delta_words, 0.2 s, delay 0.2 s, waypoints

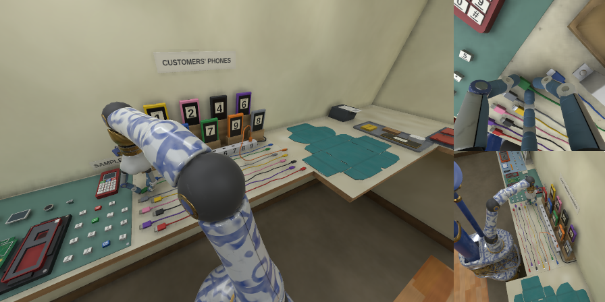R -277 398 359, -4 100 -2, 82 4 57, 21, tips 0 -26 146, 13 8 147, -13 7 147. Base. Head -26 35. Camera 416, 0 57 82, 100 0 0

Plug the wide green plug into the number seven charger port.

R down 1 tipaway 0 close 6t500500500i492495500m502499499 B500500500 E499501
